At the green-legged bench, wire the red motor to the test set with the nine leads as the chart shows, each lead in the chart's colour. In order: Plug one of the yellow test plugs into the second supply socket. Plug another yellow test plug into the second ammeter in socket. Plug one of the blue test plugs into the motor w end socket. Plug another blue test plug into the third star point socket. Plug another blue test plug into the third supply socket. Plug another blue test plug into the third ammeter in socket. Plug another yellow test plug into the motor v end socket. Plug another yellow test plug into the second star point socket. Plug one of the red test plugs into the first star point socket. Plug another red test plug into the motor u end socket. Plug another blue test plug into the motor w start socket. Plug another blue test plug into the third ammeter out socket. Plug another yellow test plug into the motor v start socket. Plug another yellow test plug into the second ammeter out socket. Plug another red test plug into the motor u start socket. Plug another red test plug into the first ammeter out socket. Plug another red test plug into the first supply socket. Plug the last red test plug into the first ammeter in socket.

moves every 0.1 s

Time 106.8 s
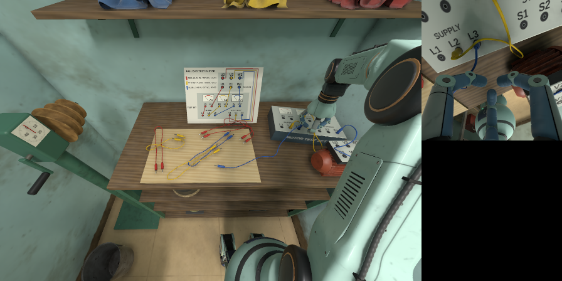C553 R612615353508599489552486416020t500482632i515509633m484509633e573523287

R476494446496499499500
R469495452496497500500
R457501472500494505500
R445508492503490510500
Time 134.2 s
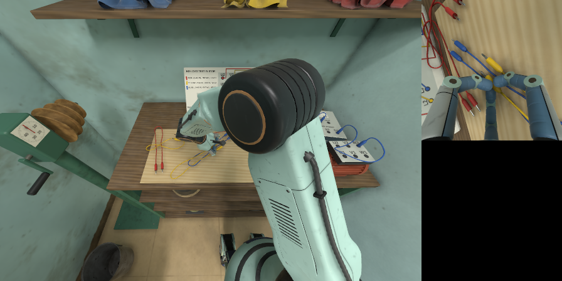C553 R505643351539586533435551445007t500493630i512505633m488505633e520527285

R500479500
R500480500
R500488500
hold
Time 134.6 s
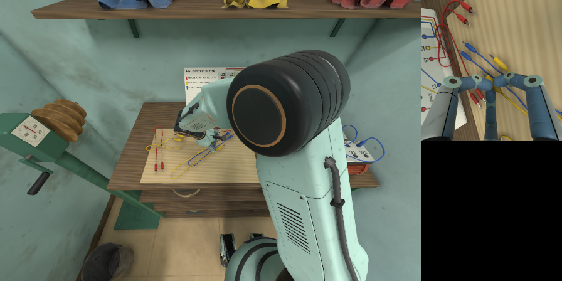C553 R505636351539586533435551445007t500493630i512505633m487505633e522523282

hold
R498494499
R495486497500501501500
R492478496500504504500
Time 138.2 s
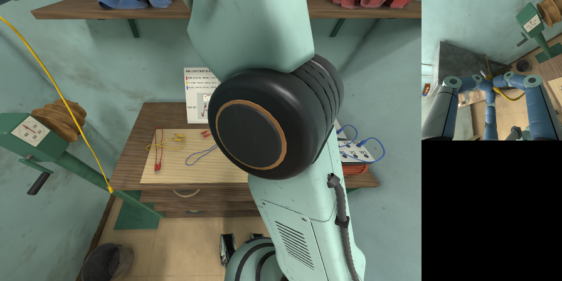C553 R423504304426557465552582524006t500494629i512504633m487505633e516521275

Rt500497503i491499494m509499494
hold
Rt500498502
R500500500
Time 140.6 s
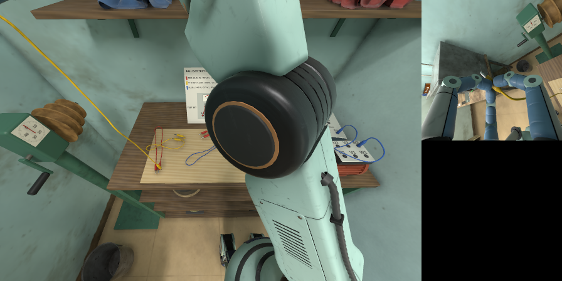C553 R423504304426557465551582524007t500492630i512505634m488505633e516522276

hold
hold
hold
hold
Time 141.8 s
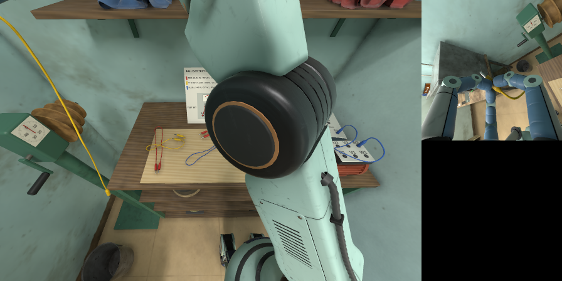C553 R423504304426557465551582524007t500492630i512505634m488505633e516522276

hold
hold
hold
hold
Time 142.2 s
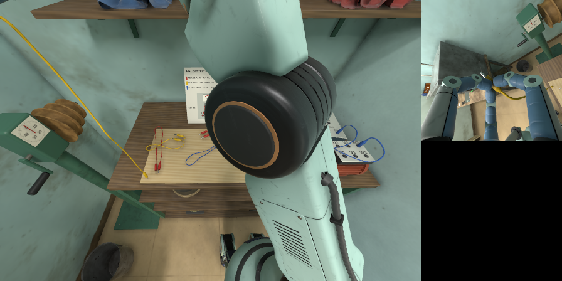C553 R423504304426557465551582524007t500492630i512505634m488505633e516522276

hold
hold
hold
hold
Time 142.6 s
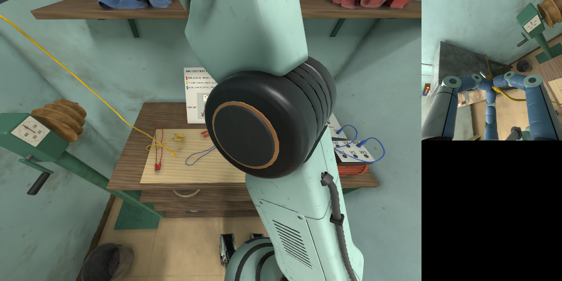C553 R423504304426557465551582524007t500492630i512505634m488505633e516522276

hold
hold
hold
hold
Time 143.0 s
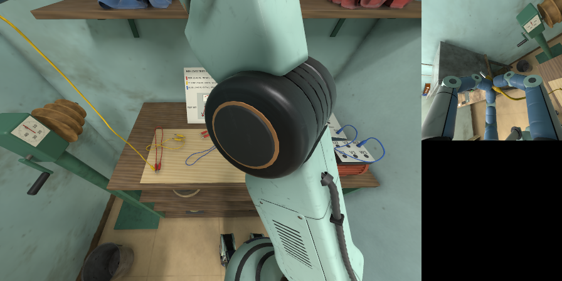C553 R423504304426557465551582524007t500492630i512505634m488505633e516522276

hold
hold
hold
hold
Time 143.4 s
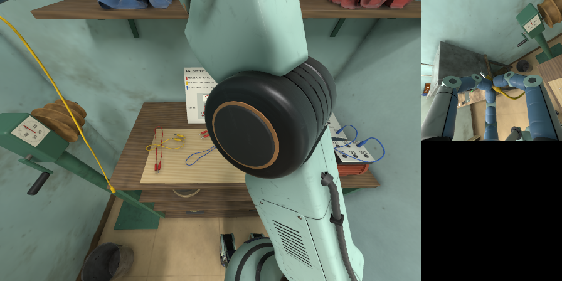C553 R423504304426557465551582524007t500492630i512505634m488505633e516522276

hold
hold
hold
hold
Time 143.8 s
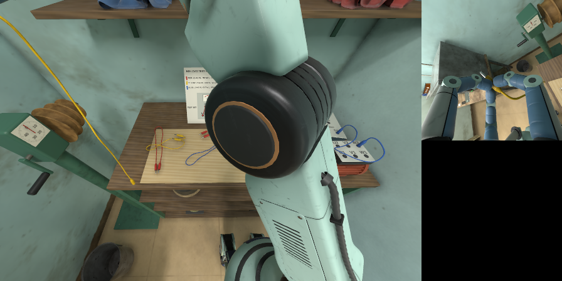C553 R423504304426557465551582524007t500492630i512505634m488505633e516522276

hold
hold
hold
hold
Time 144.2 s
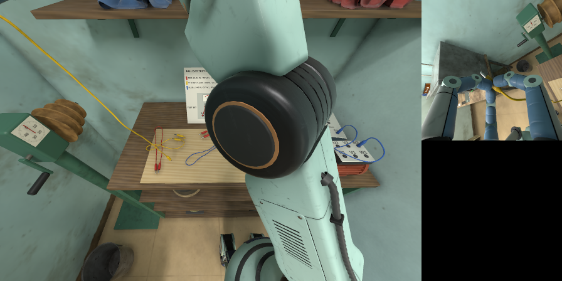C553 R423504304426557465551582524007t500492630i512505634m488505633e516522276

hold
hold
hold
hold
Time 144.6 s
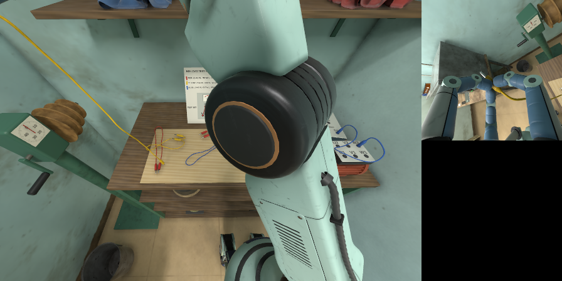C553 R423504304426557465551582524007t500492630i512505634m488505633e516522276

hold
hold
hold
hold
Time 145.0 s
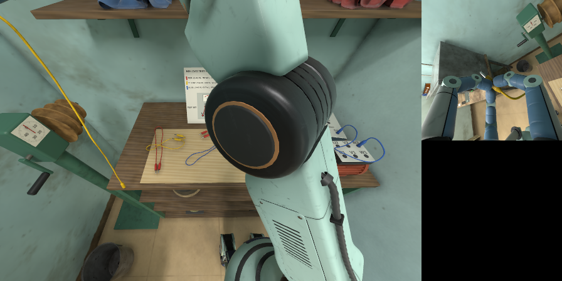C553 R423504304426557465551582524007t500492630i512505634m488505633e516522276

hold
hold
hold
Rm507498496
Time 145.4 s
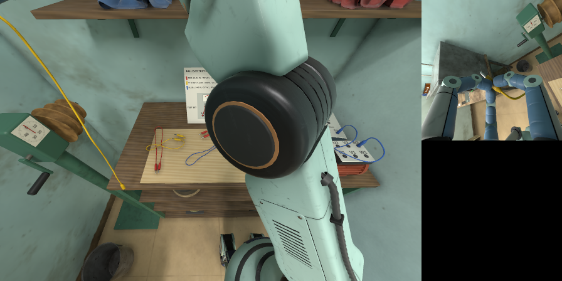C553 R423504304426557465551582524007t500492630i512505634m488505633e516522276

hold
hold
hold
hold
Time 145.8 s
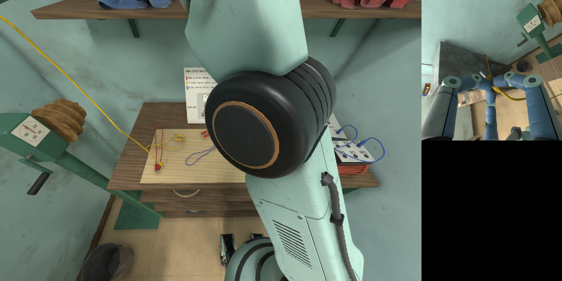C553 R423504304426557465551582524007t500492630i512505634m488505633e516522276

hold
hold
hold
hold
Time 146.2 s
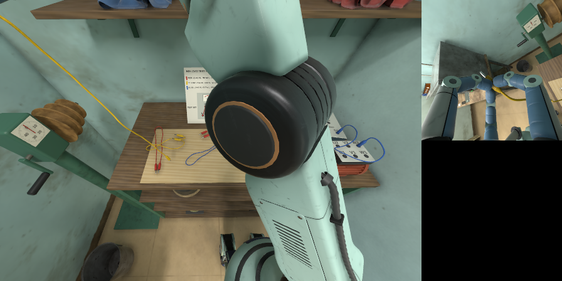C553 R423504304426557465551582524007t500492630i512505633m487505633e516522276

hold
hold
hold
hold
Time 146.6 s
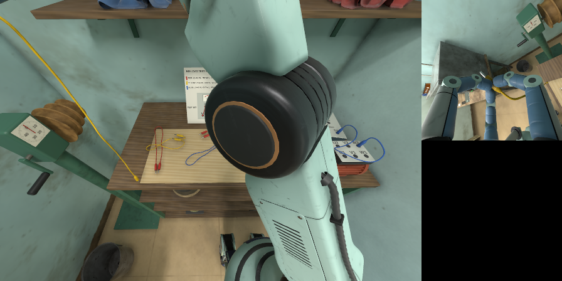C553 R423504304426557465551582524007t500492630i512505633m487505633e516522276

Rt500501500
hold
hold
hold
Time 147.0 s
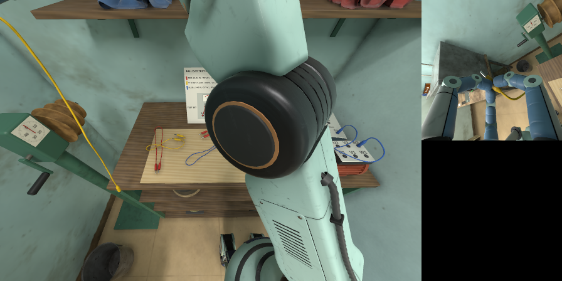C553 R423504304426557465551582524007t500492630i512505634m487505633e516522276

hold
hold
hold
hold
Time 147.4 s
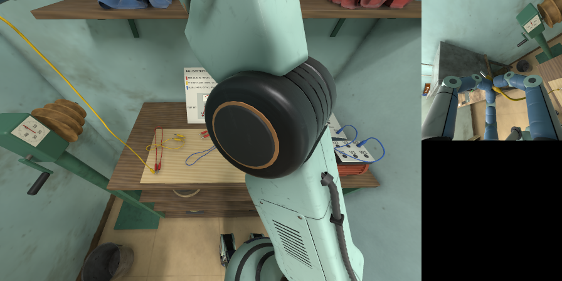C553 R423504304426557465551582524007t500492630i512505634m487505633e516522276

hold
hold
hold
hold
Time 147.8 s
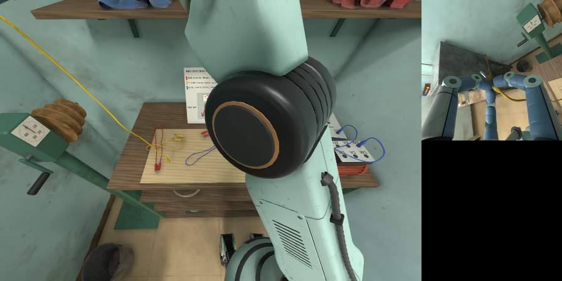C553 R423504304426557465551582524007t500492630i512505634m487505633e516522276

hold
hold
hold
Rm508498495
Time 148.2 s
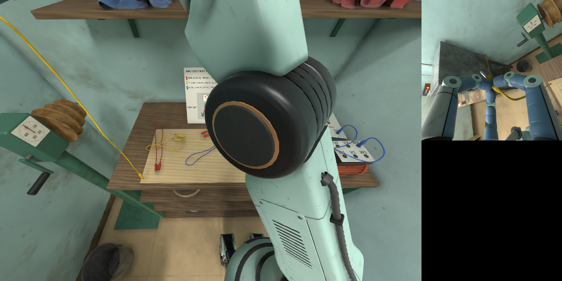C553 R423504304426557465551582524007t500492630i512505634m487505633e516522276

hold
R504499501500501500500
R508499504500503500500
R517498507500505500500
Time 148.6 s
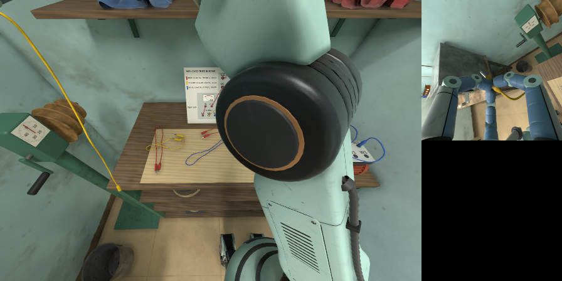C553 R425504305425557467552582522007t500492630i512505634m487505633e519519274

R525498511500506500500
R534497514500507500500t500501499m509498495
R542498517501508500500m508498495
R547498516501508500500t500502499i491497494m509497494
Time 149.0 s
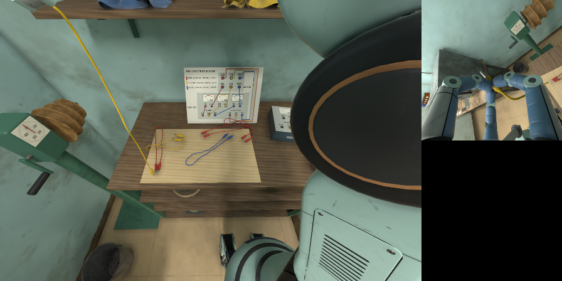C553 R438503311421556474553583517007t500493629i512505633m487505633e533511267

R551499516500509499500i490497493
R553500515500509499500m510497493
R553501514500509499500
R553503511500509499500
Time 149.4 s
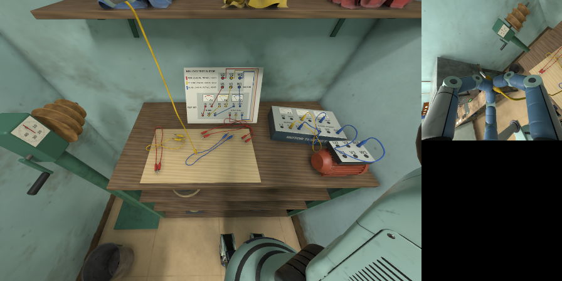C553 R464503319418556486555583509006t500494629i512505633m487505633e546505257

R553504510501508499500
R553505508501508499500i489497493
R554507507500508499500m511497493
R554508506500508499500
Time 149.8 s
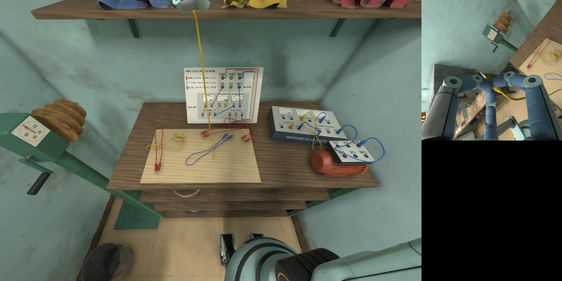C553 R488505323417555497555583502006t500494629i512505633m487505633e552502246

R555509505500508498500
R554511504500508498500
R552512504500507499500
R553513504500507499500
